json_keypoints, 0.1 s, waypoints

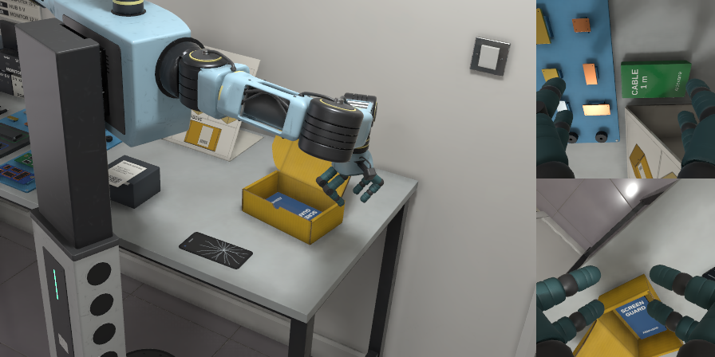R 379 -345 165, 0 0 -100, -94 34 0, 39, tips 19 -28 112, 19 27 112, -19 27 112, -19 -28 112. L 297 644 92, 0 -1 -100, 95 30 0, 112, tips 19 65 131, 19 -64 131, -19 -64 131, -19 64 131. Base. Camera -645 -1244 986, 57 65 -50, 77 -64 5
{"right": {"points": [379.1, -344.2, 284.8, 406.8, -354.5, 164.8, 351.6, -334.6, 164.7], "thumb": [18.6, -27.6, 111.9], "index": [18.6, 27.3, 112.3], "middle": [-18.6, 27.5, 111.9], "ring": [-18.6, -27.9, 112.4]}, "left": {"points": [297.5, 644.6, 211.9, 360.1, 663.5, 91.6, 234.4, 624.0, 92.2], "thumb": [18.6, 64.9, 130.9], "index": [18.6, -64.4, 130.7], "middle": [-18.6, -64.3, 130.8], "ring": [-18.6, 64.4, 130.8]}, "base": [0.0, 0.0, 0.000]}

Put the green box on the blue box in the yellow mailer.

{"right": {"points": [378.9, -344.2, 284.7, 407.2, -354.1, 164.9, 351.8, -334.1, 164.6], "thumb": [18.6, -28.3, 112.8], "index": [18.6, 27.5, 111.7], "middle": [-18.6, 27.6, 112.0], "ring": [-18.6, -27.4, 111.7]}, "left": {"points": [336.3, 652.5, 168.9, 400.1, 670.7, 49.2, 273.7, 633.8, 48.7], "thumb": [18.6, 65.8, 130.9], "index": [18.6, -66.3, 130.5], "middle": [-18.6, -66.2, 130.6], "ring": [-18.6, 66.2, 130.8]}, "base": [0.3, 0.6, 0.000]}
